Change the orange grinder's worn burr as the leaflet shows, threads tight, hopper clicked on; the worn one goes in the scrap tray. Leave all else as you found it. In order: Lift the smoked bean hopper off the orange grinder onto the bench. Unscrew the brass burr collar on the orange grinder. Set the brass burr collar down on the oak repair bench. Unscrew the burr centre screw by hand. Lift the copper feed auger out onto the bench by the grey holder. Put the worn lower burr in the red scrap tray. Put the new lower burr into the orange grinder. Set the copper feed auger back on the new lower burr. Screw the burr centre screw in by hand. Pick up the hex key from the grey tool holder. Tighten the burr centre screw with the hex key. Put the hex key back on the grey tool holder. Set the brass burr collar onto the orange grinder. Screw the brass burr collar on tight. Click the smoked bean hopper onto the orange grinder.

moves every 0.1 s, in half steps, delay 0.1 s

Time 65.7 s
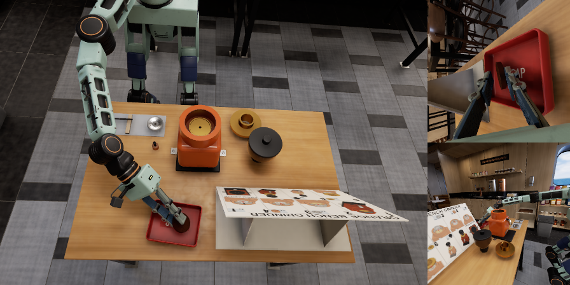C562 R484700296564557449430571491026e422643417

R477504492497500512500
R473504491498500516500
R473504491498500516500
R483502494
hold
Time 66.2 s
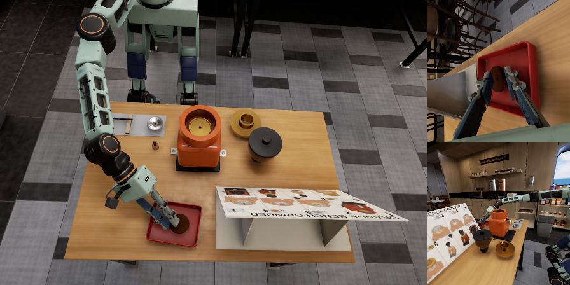C562 R479701295558563448423563489026e423641416

hold
hold
R493476507
R484450516
R474426523500500502500
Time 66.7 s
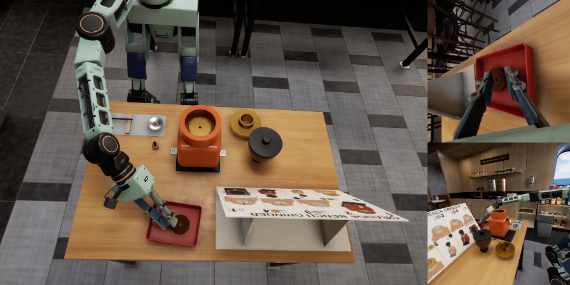C562 R478699295558563448422562489026e422640416

R471420533502498504500e442444524
R472428553507496509500
R474448573514494517540
R479474587519492524540
R486498590521490526540
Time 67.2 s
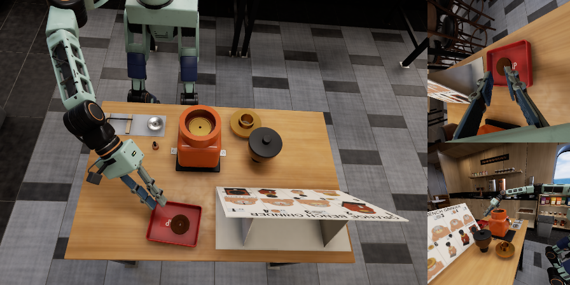C562 R470680309552572453417555491030e405617425

R486506592521490528537e488434521
R486508592521490530500e496440519
R488506590521490528500
R488506592523490530500
R488506592523490530500
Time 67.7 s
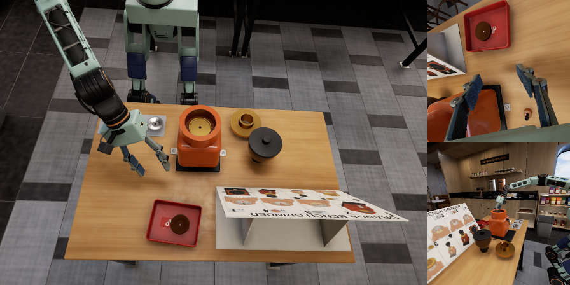C562 R467681332536588470407535492072e403603430

R490506594521490530500e517452510
R488504592521490528500
R486506592521490528500
R490514598521490526500
R492522597518492522500e515470508
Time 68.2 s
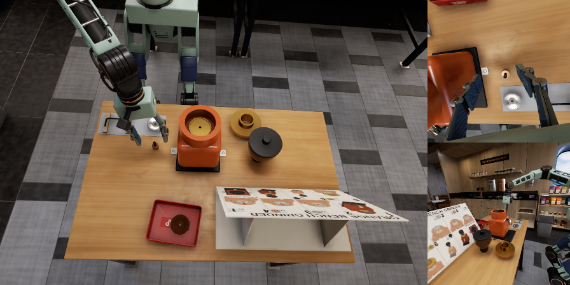C562 R463683359511599491401509487072e408586434

R494532593514494517500e503480510
R499538585507496509500e495486513
R501536566504498504500
R501528548
R501516524
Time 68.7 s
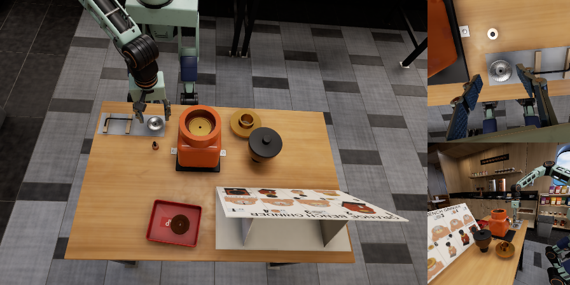C562 R462691380500600499401500484072e408582437

hold
hold
hold
R500518496500500500495
R497536492
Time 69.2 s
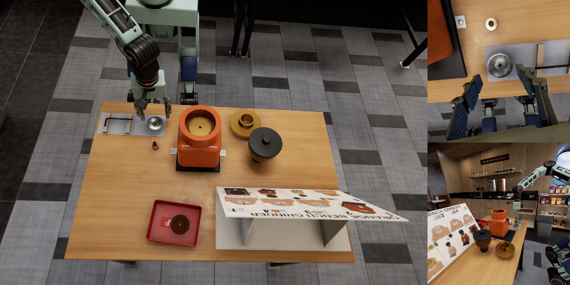C562 R462693383500600500401500484072e407582438

R495542490
R495536492
R498522496e495518490
R500506498e496510496
hold
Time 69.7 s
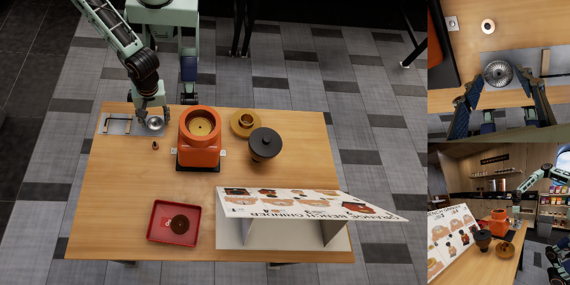C562 R462702381500600500401500484067e407587434

R500498500500500500478
hold
R500500500
hold
hold
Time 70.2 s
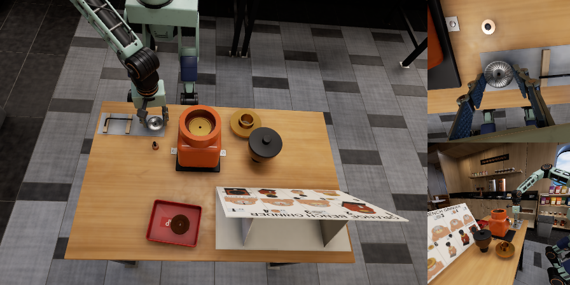C562 R461702381500600500401500484057e407587434

hold
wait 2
R502474500
R504444498
R506416497e503462526
R506400495e503458530
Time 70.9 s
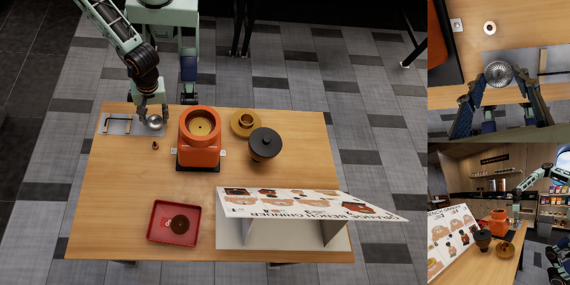C562 R462696381500600500401500484056e408584436

R508392495e507456529
R508392495e509458529
R508398495e513464525
R509398493e516466520
R521398488e525472509
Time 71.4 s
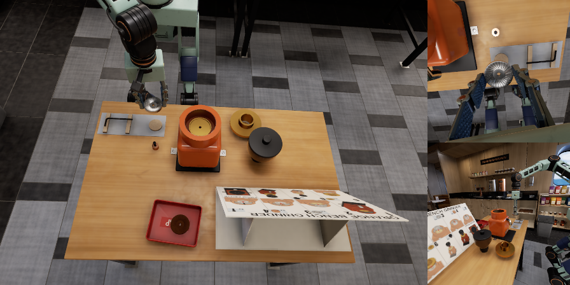C562 R464665380501600500401500484056e410571445

R536406478e536480494
R558434464e551496468
R575462452e563512447
R585490445e570526438
R587506444e572534438
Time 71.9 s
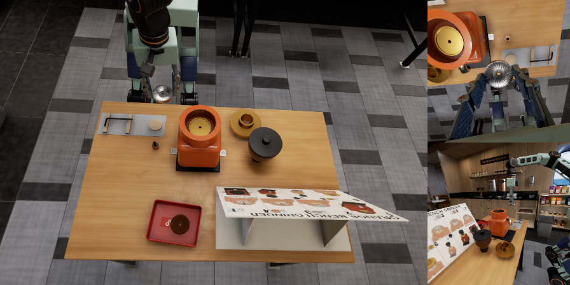C562 R476647372500600501401501484056e421570439

R587512444e576538441
R583514447e577538449
R568512456e564532463
R547508469e546524477
R524504483
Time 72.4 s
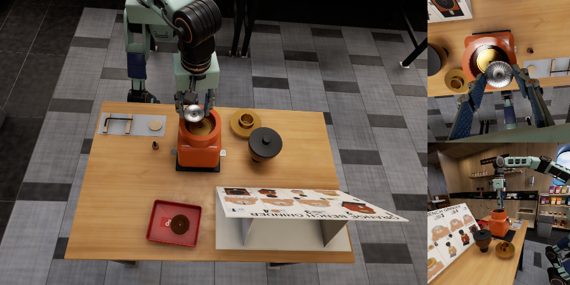C562 R498650358500600501401500484056e441580424

hold
hold
hold
R500516500
R500530500
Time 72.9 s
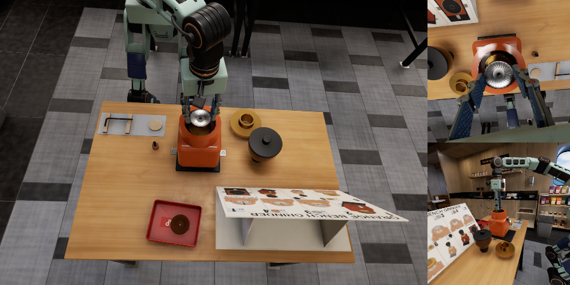C562 R501651356500600500401500484056e444581423

R500534498
R500526500
R500520500
R500514500
R500508500
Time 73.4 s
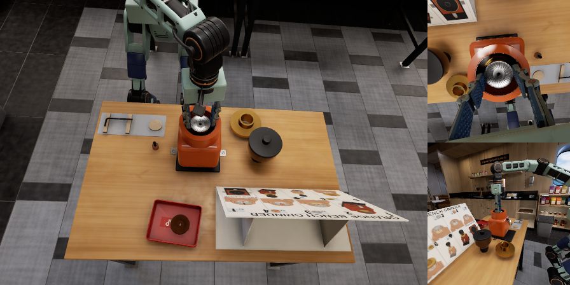C562 R501658356500600500401500484056e443583422

hold
hold
hold
R500500500500500500510
R500500500500500500505
hold
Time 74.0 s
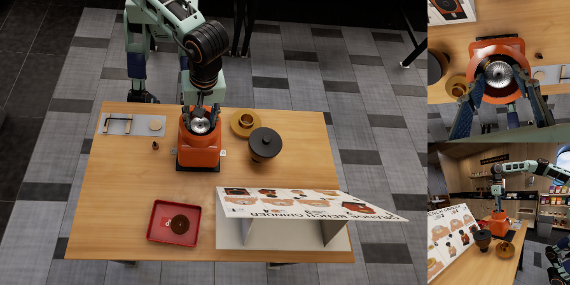C562 R501659356500600500401500484057e443584422

hold
hold
hold
R500472500
R496446500
R470444503500488500500e481482514
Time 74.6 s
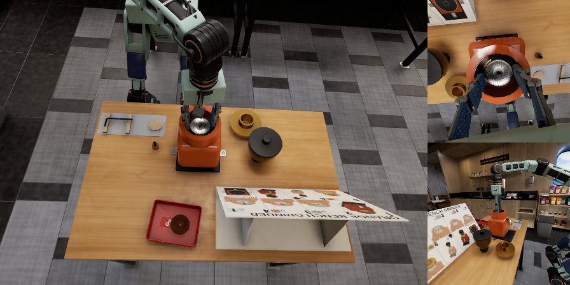C562 R501657356500600500401500484061e443583422

R440460506500476500483e456484517
R418480507500470500500e438488521
R412492507500466500500
R408500508502464502500
R413504509502464502500
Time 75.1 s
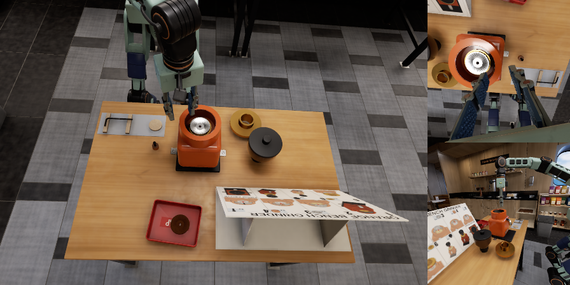C562 R485648357501600499407500463045e431579428

R414516509502466500500e436508521
R420534507502468500500e437518517
R446566504502480500500e454526505
R478592502500490502500e473534493
R496602500e484538486
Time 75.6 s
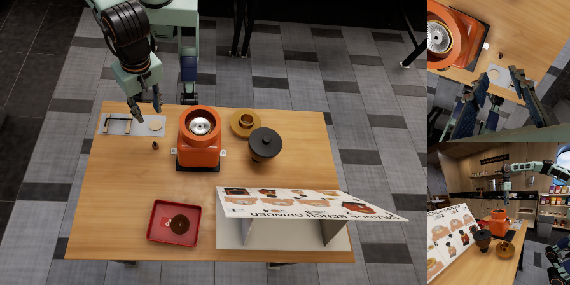C562 R464656359501600500422501438044e416581432

R498604500e490540481
R500600500e492540481
R500596500e492542483
R500578500
R500554498
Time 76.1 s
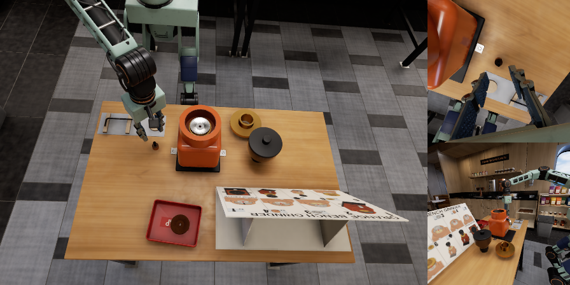C562 R463684360500600501423500437044e413592428

R502526500
R500508500
hold
hold
hold
hold
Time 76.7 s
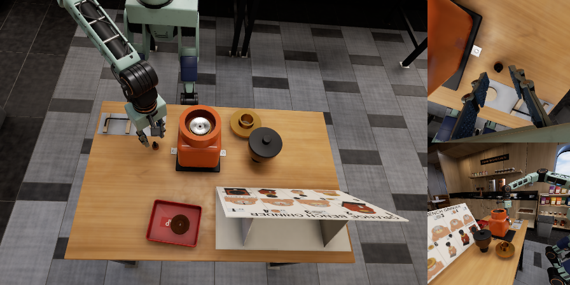C562 R463691359500600500423500437044e413596426

R500518500500500500488
R500536500
R502546500
R500546500
R500540498e495524494
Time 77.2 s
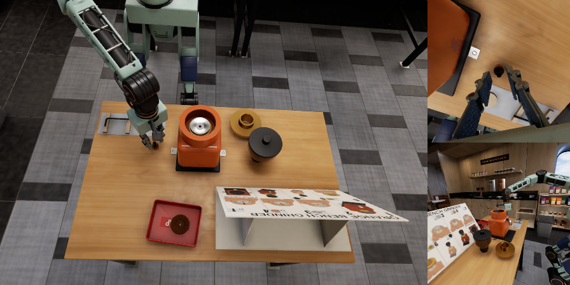C562 R464699359500600500423500437033e413598425

R500532500
R500520500
hold
hold
R500498500500500498468
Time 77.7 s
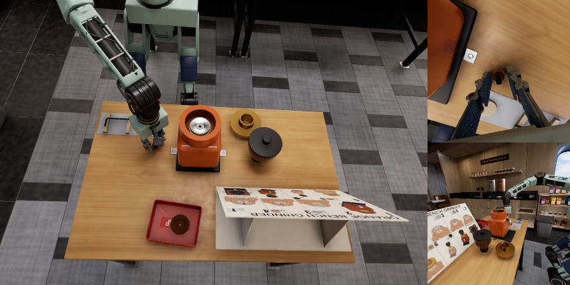C562 R464705359500600500423500437032e413603423

hold
hold
hold
hold
hold
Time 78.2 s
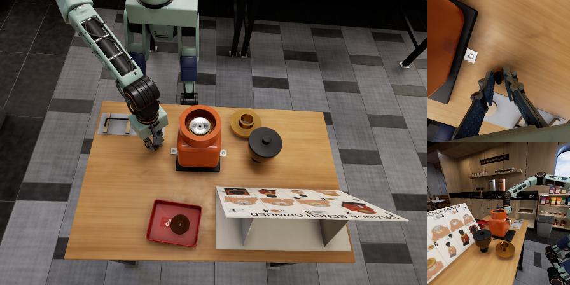C562 R464704359501600500423501437020e413603424

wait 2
R500472500
R500442500
R500416500e500460516
R500402502e500458518
R500396502e504454520
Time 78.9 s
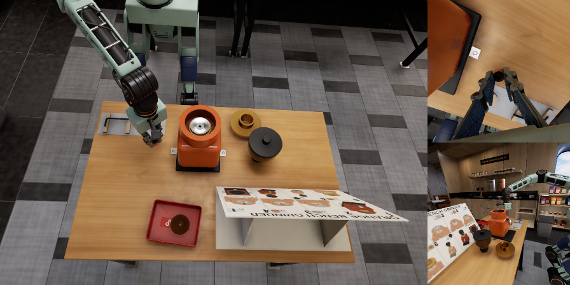C562 R464691359501600500423500437020e412594427

R500392500e508454519
R500394500e512456517
R500392500e514458517
R504394500e518462514
R510400499e525466507
